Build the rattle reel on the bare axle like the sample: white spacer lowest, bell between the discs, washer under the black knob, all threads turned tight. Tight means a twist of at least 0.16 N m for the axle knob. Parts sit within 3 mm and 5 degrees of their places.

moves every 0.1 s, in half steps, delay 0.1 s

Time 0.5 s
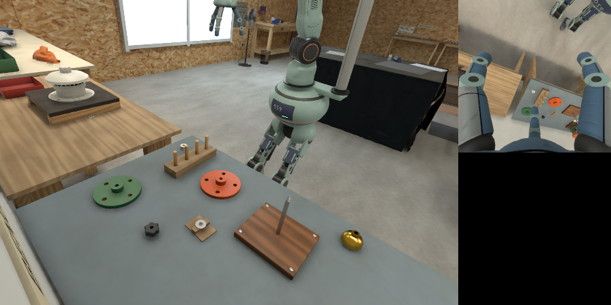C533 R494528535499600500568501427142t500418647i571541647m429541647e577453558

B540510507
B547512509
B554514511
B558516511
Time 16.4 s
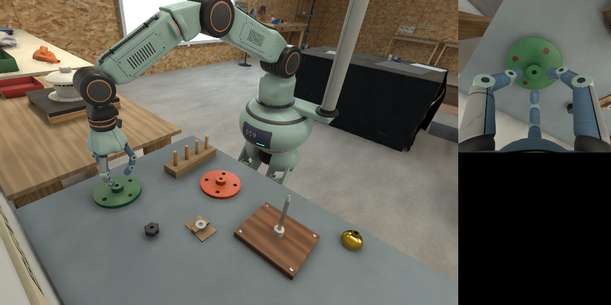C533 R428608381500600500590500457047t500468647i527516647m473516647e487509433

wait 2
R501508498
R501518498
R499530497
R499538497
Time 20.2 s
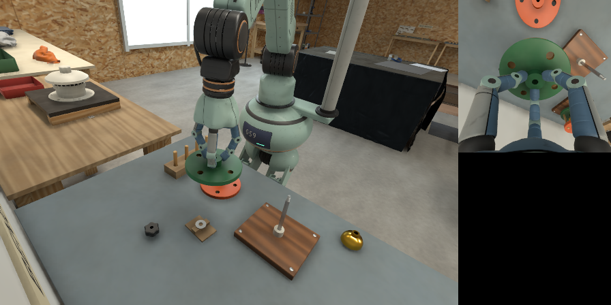C533 R501573360499600500581501442027t500478646i519511646m482510645e527474434

R601500470501506498500
R601504470501506498500
R602506473500504500500
R592508476500504500500
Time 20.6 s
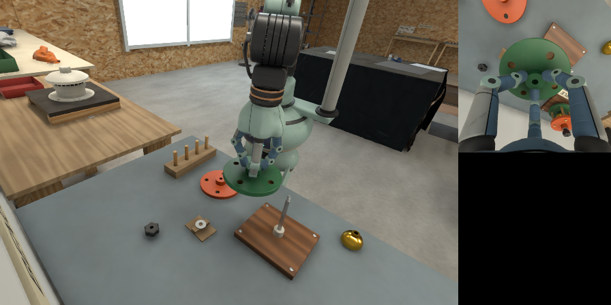C533 R523573354500600500578501438027t500478646i519511646m482510645e535474431

R581510477499504497500
R556512484499504497500
R532510491
R515506495
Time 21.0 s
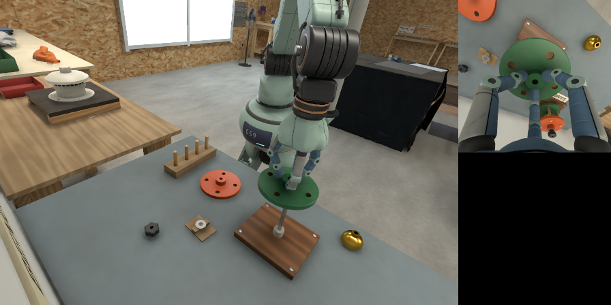C533 R540575349500600500576500435027t500478646i519511646m482510645e542476427

hold
hold
hold
hold
R497510501
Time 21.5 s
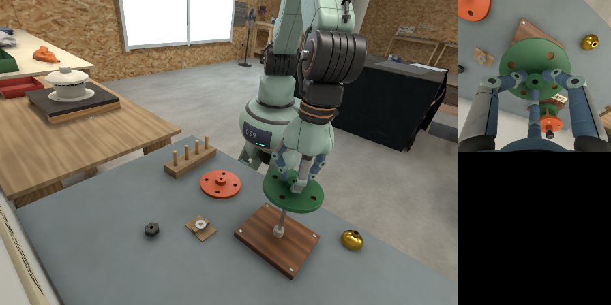C533 R542576349500600500576500435027t500478646i519511646m482510645e543476427

R495522502503498499500
R497528503
R500528500
R500536500
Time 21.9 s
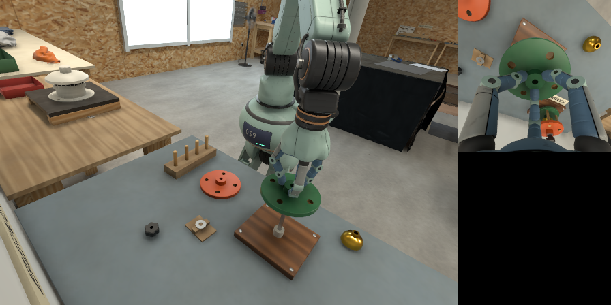C533 R541580349501600501577500436027t500478646i519511646m482510645e542478425

R500550500
R499566502
R499580502
R499580502
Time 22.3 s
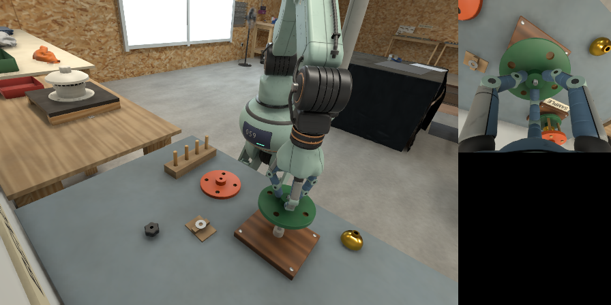C533 R542591349501600501577500436027t500478646i519511646m482510645e542482421

R499574502
R499552502i484491491m515493493
R499532502t500508497i487493494m511495495
R500516500t500503499i496497498m504498498
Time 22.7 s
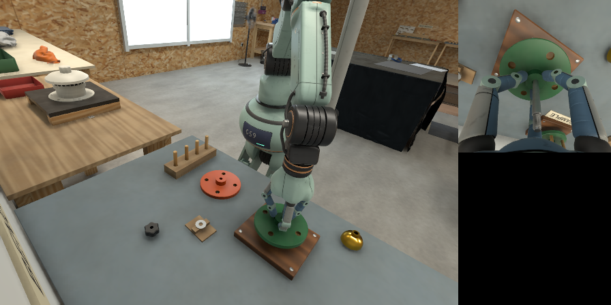C533 R542606349501600501577500436027t500478646i519511646m482511645e541490415

R500508500t500499500i501500500m499500500
Rt500497500i503501500m498501500
Rt500495500i504502500m496502500
Rt500491500i507504500m492505500
